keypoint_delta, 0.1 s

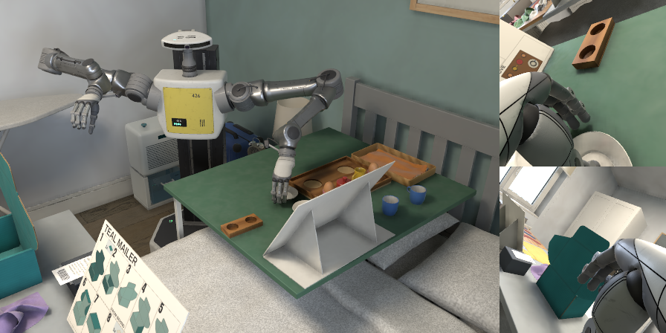R -615 716 1677, -6 81 -58, -10 -58 -81, 69, tips 12 8 134, 25 94 136, 7 93 135, -11 94 131. L 99 953 1568, 0 100 0, 23 0 97, 49, tips 13 -18 134, 25 -83 135, 6 -84 135, -11 -84 132. Base. Camera 978, -1 47 88, 100 1 0

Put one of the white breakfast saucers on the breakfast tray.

R500500500500500500500500500t500500500i500500500m500500500r500500500 L500494500499500496501500504t500500500i500500500m500500500r500500500 B500500500
